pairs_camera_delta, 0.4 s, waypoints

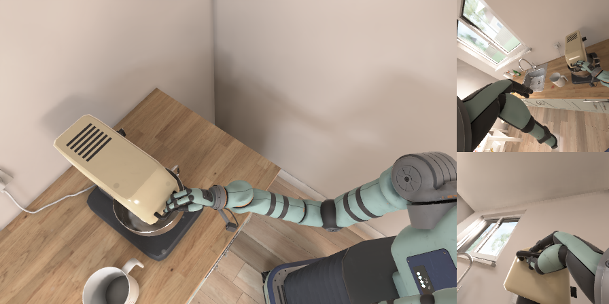R -147 144 738, -92 39 -4, -22 -60 -77, 0, tips 13 43 100, 18 48 105, 4 37 101. L 204 169 323, -3 45 89, 99 -13 10, 81, tips 13 10 103, 18 -89 104, 3 -89 105. Camera 1007, 3 -45 -89

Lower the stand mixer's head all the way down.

R: position x=+5 y=+3 z=-2 rotation rx=+0.2 ry=-0.2 rz=-0.2 thumb thumb_x=-1 thumb_y=-4 thumb_z=+0 index index_x=-1 index_y=+1 index_z=+0 middle middle_x=-1 middle_y=+3 middle_z=+0 | L: position x=+2 y=+2 z=-1 rotation rx=+0.1 ry=-0.1 rz=+0.1
